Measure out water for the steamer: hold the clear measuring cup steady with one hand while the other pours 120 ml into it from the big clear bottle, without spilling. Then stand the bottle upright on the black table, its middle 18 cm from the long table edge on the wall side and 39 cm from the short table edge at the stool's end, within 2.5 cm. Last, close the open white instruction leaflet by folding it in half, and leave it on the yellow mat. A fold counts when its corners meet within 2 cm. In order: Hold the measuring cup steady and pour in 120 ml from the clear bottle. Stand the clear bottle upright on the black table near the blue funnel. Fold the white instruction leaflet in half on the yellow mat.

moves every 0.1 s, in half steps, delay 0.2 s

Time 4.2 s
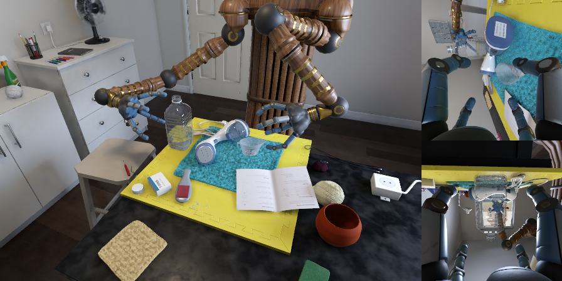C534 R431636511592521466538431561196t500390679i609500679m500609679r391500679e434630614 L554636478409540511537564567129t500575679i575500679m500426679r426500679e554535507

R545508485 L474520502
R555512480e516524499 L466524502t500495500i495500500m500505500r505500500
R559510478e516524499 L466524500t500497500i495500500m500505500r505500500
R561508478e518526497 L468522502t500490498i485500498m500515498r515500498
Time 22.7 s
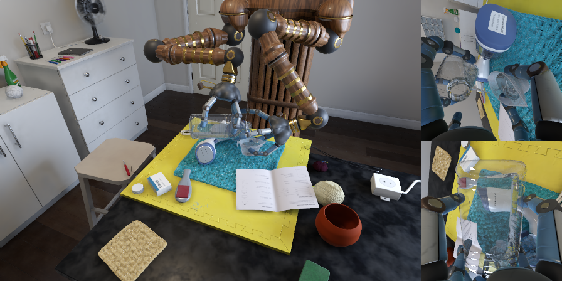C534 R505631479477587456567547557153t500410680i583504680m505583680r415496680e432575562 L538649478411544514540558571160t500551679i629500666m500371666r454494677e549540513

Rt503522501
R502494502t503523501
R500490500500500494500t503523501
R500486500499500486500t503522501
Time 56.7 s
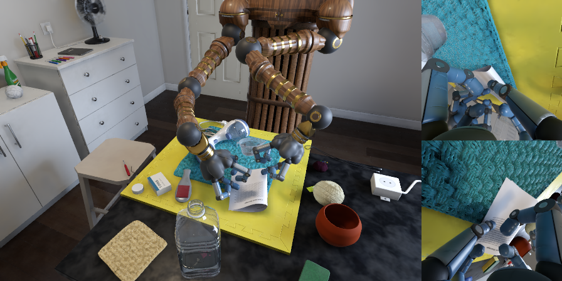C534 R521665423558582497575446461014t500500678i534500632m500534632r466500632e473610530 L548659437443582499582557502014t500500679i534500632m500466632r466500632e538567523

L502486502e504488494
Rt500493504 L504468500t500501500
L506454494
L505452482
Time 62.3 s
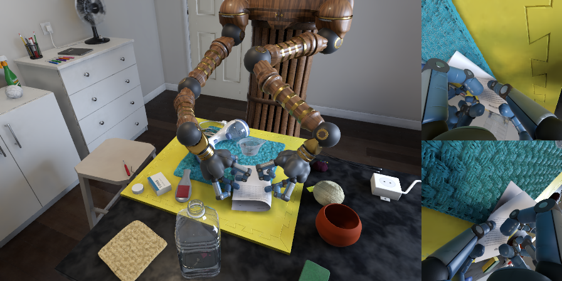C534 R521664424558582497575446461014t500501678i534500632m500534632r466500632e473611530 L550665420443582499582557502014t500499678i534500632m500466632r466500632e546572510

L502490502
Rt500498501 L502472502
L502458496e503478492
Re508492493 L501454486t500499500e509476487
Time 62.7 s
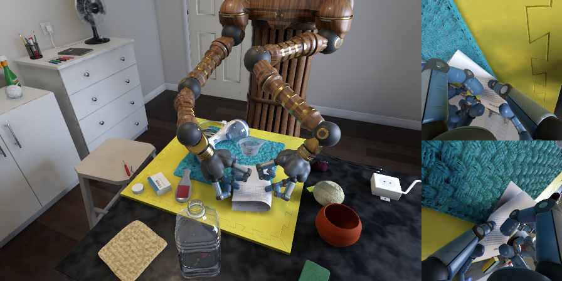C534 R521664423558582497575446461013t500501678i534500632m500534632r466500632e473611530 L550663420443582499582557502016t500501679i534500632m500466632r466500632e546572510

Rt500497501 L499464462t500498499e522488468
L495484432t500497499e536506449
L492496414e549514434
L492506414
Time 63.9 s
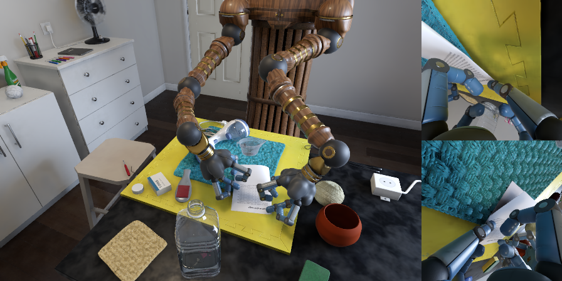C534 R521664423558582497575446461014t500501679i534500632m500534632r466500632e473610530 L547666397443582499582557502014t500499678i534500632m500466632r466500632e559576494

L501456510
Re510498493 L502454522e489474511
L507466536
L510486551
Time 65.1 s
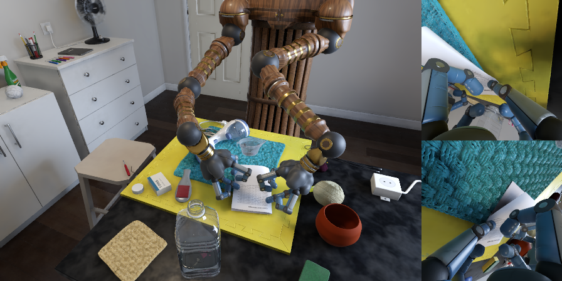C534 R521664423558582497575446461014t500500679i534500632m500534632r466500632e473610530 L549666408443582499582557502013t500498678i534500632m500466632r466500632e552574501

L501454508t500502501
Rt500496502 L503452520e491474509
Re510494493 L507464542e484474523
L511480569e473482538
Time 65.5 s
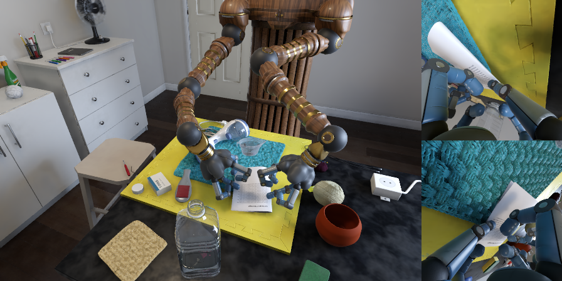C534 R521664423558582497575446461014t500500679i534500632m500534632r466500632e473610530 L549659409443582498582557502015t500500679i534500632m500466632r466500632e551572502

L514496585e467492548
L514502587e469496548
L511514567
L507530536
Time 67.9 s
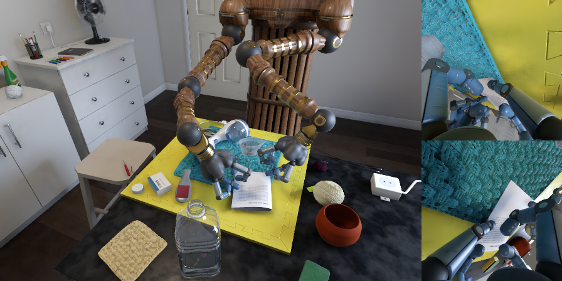C534 R521664423558582497575446461014t500500679i534500632m500534632r466500632e473610530 L554663441443582499582557502014t500500678i534500632m500466632r466500632e539570523

Rt500495503 L510460493e507480487
L506480498
hold
L502500502
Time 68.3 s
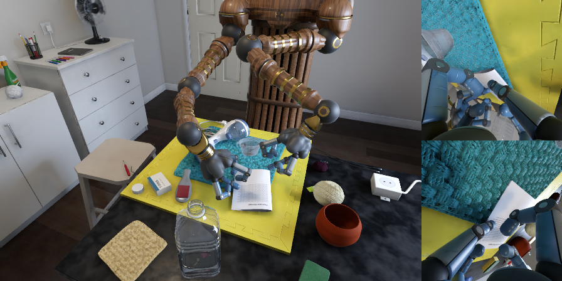C534 R521664423558582497575446461015t500500679i534500632m500534632r466500632e473610530 L555655440443582498582557502014t500500679i534500632m500466632r466500632e539564523

hold
R502494502t500495502 L508492501
R500484502 L518478501
R494474502 L526468502
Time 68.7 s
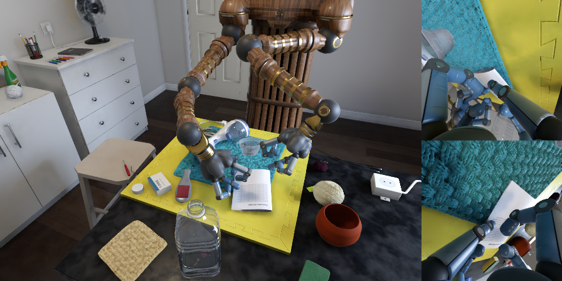C534 R521664423558582497575446461014t500500679i534500632m500534632r466500632e473610530 L555655440443582499582557502014t500500679i534500632m500466632r466500632e539564523

R486466505t500499500 L532462504
R476458506t500503499 L534460502
R464452507t500504498 L534460502e514480477
R453448509 L534460502e516468477
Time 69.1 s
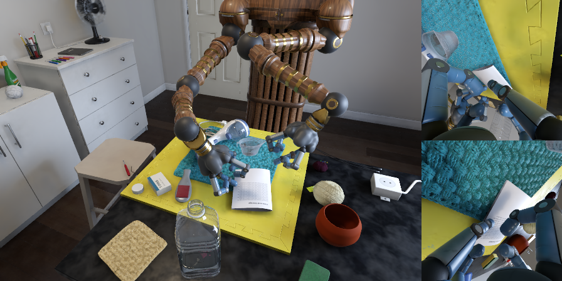C534 R518659424557582497575446461019t500496680i534500632m500534632r466500632e471608531 L561647441443582498582557502014t500500679i534500632m500466632r466500632e539562521

R445446510 L532460502e520450476
R443446510 L532462502e520450478
R441448510 L532462502e517464483
R445450510 L530464502
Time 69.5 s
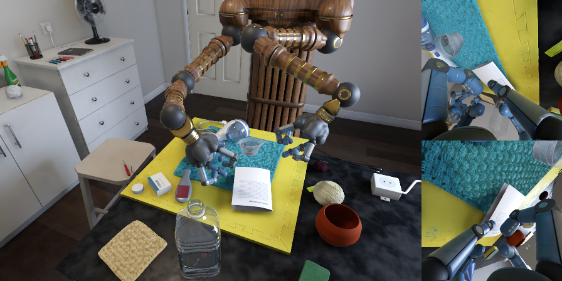C534 R507648425558582496575446461015t500500679i534500632m500534632r466500632e466603532 L568639441442582498582558502014t500500679i534500632m500466632r466500632e542554518

R451454510 L528466502
R457460509 L526470502
R461464509e494464494 L524474500
R474474506 L516480501
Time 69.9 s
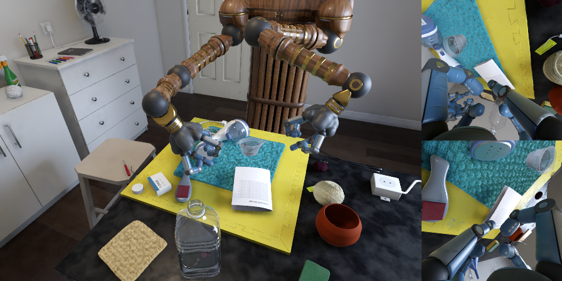C534 R495637427558582497575446461015t500500679i534500632m500534632r466500632e462597533 L574631441443582498582557502014t500500679i534500632m500466632r466500632e545547515

R490486503
L504498502
hold
hold
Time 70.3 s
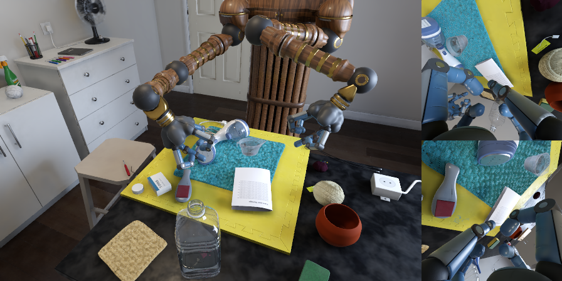C534 R490633428558582497575446461015t500500679i534500632m500534632r466500632e460592533 L577628441443582499582557502014t500500679i534500632m500466632r466500632e546545514

R502498504
R518510501 L494508500
R548532497 L478524498
R574550493 L466540494
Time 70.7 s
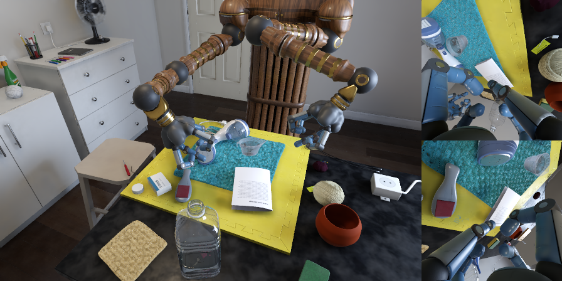C534 R490633428558582497575446461015t500500679i534500632m500534632r466500632e460592533 L577628441443582499582557502014t500500679i534500632m500466632r466500632e546545514

R581556490 L461546493e490524507
R580556492 L459548493
R578554492 L457548493
R570554493e533526488 L455552493
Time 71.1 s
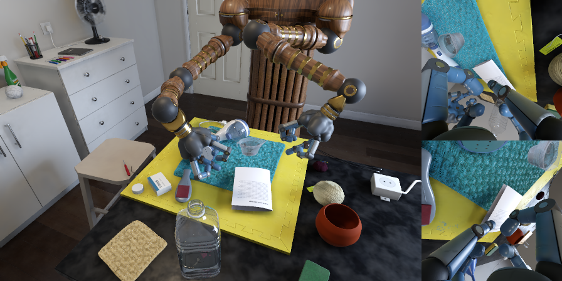C534 R505645426557582497575446461015t500500679i534500632m500534632r466500632e464599532 L569637439443582499582557502014t500500679i534500632m500466632r466500632e544550516

R556554494e529522490 L453550493
R542548497e525520490 L455548493
R526540500 L459548493
R512532501 L470548496e498528498
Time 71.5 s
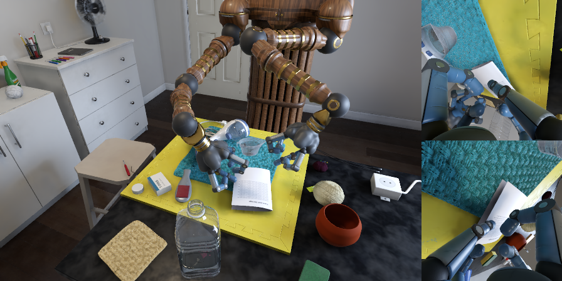C534 R519657424558582497575446461015t500500679i534500632m500534632r466500632e470606530 L558649437443582499582557502014t500500679i534500632m500466632r466500632e542556518

R506524502 L484550499
R504514502 L496546502
R502506502 L502538502
L504524502
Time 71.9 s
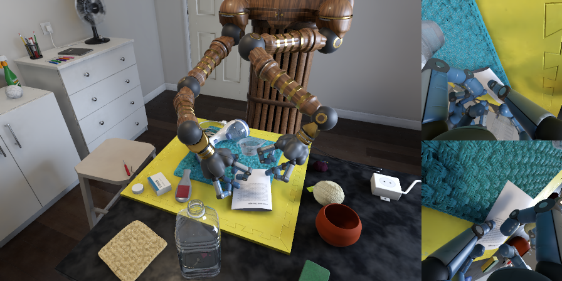C534 R521664424558582497575446461015t500500679i534500632m500534632r466500632e472610530 L552660436443582499582557502014t500500679i534500632m500466632r466500632e541562519

L502510502
L502494502t500501500
L500474502e502486498
L502460496t500502500e504476496
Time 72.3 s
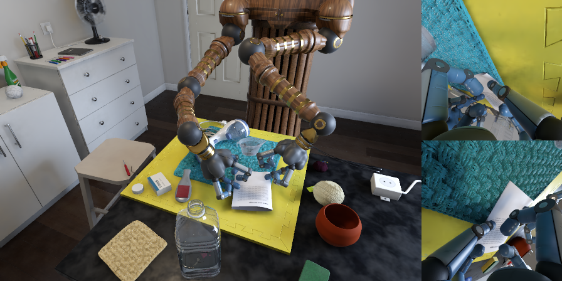C534 R521664424558582497575446461014t500500678i534500632m500534632r466500632e473610531 L553665436443582499582557502013t500499678i534500632m500466632r466500632e541566518

Rt500499501 L501456484e507478489
L498468466e513490479
L492488448e521504462
Rt500498501 L492510450t500499500
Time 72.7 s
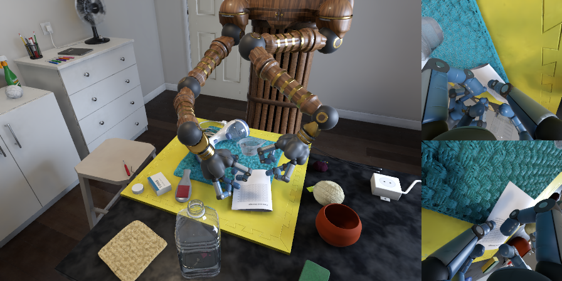C534 R521664424558582497575446461014t500501678i534500632m500534632r466500632e473610531 L552657434443582498582557502015t500501678i534500632m500466632r466500632e541562518

L498528472
L501536492
L502534500
Rt500498501 L502524502
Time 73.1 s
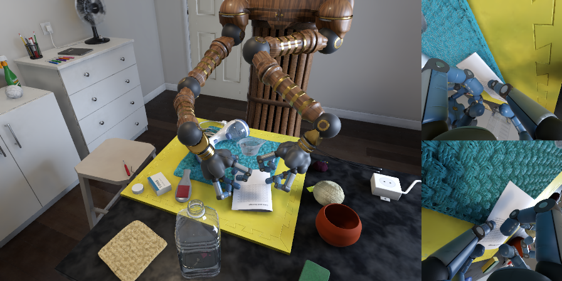C534 R521664424558582497575446461014t500501679i534500632m500534632r466500632e472610531 L551660425443582499582557502014t500500678i534500632m500466632r466500632e544564512

L502512502
L500492502t500501501e505496492
L500472502e502482498
Rt500497501 L502460496t500502501e504480496
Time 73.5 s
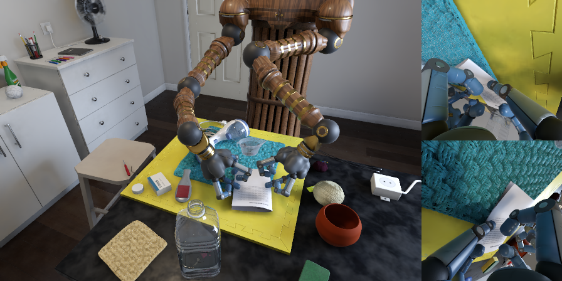C534 R521664424558582497575446461014t500500679i534500632m500534632r466500632e472610531 L551665425443582499582557502013t500499678i534500632m500466632r466500632e545568511

L501458486
L498470466t500500499
L492488446t500499500
L494510448e529520456
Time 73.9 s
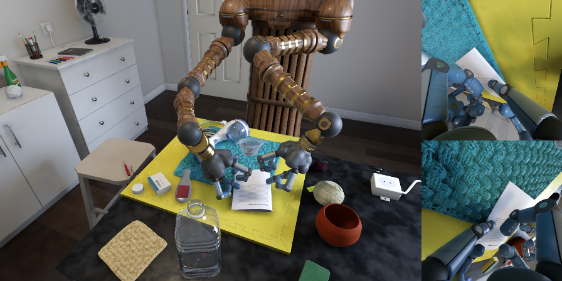C534 R521664424558582497575446461015t500500678i534500632m500534632r466500632e472610531 L551657423443582498582557502015t500501679i534500632m500466632r466500632e545563511

L498530470e520524470
L499536490e513526481
L500536502t500501500
Rt500498502 L502526504
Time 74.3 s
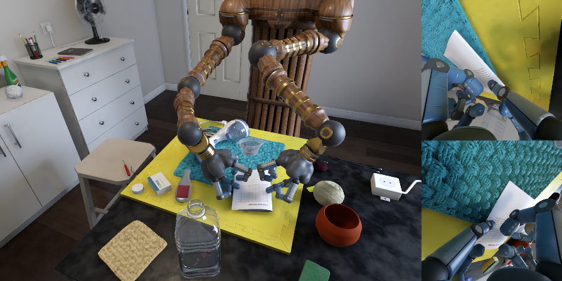C534 R521664424558582497575446461015t500500678i534500632m500534632r466500632e472610531 L549661414443582499582557502014t500500679i534500632m500466632r466500632e550566505

L502512502t500501500
L502492502t500501500
Rt500498501 L500472502
L500458494t500502501
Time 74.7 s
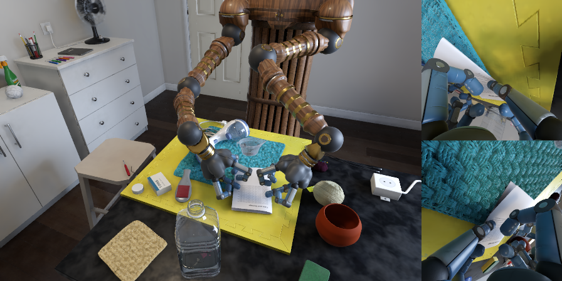C534 R521664424558582497575446461014t500500679i534500632m500534632r466500632e472610531 L549665414443582499582557502013t500499678i534500632m500466632r466500632e550569504

L499456484t500501500e509480489
L498468468e520488474
Rt500497501 L494488446e535508455
L494510448
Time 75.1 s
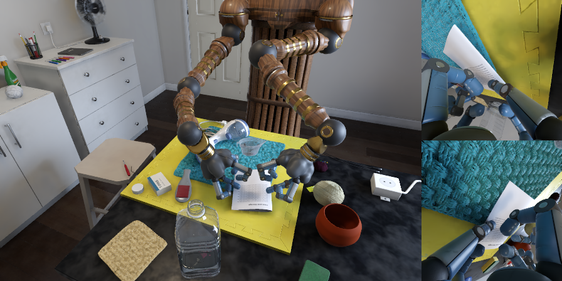C534 R521664424558582497575446461014t500500679i534500632m500534632r466500632e472610531 L549657411443582498582557502015t500500679i534500632m500466632r466500632e550565504

L498530472
L499538492
L500544500
L500536502
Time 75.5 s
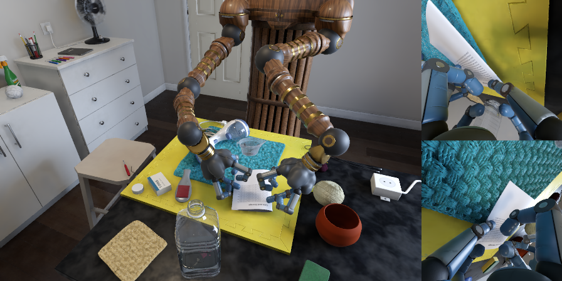C534 R521664424558582497575446461015t500500679i534500632m500534632r466500632e472611531 L548661403443582499582557502015t500501678i534500632m500466632r466500632e555568497

L502520504
L502490502t500500501e506494494
L500462502e502478496
L502448502e500476500
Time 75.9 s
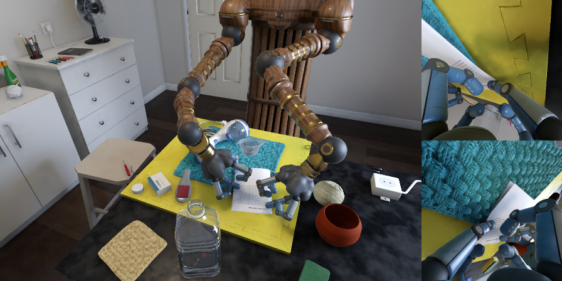C534 R521664424558582497575446461015t500500679i534500632m500534632r466500632e472611531 L548667403443582499582557502013t500499677i534500632m500466632r466500632e556573497

L502452502e502480498
L502464500
L502482500
L502496502
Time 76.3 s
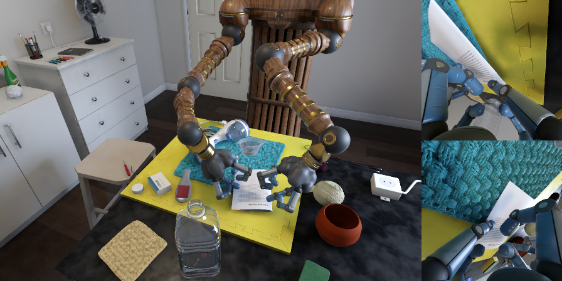C534 R521664424558582497575446461015t500500679i534500632m500534632r466500632e472610531 L548657402443582498582557502015t500500679i534500632m500466632r466500632e555567498

Rt500498502
hold
R502494502 L507490510
R500484502 L518476521
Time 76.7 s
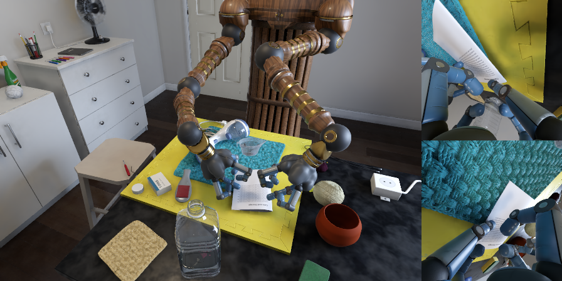C534 R521664424558582497575446461014t500500679i534500632m500534632r466500632e472610531 L548656402443582499582557502015t500500679i534500632m500466632r466500632e555566498

R494472504t500496502 L526462532
R486464505t500498501 L531454538
R476460506t500502499 L531452540e493468513
R464454507t500503498 L533452542
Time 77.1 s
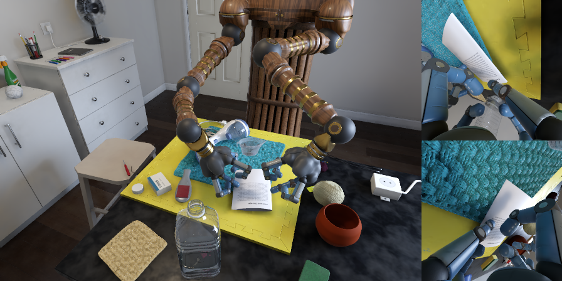C534 R520660424557582497575446461017t500497681i534500632m500534632r466500632e472609531 L552650407443582498582558502015t500500679i534500632m500466632r466500632e553563500

R453450509 L533450544
R445448510 L533452544
R441446510 L533452542e497470512
R441446510 L533454540
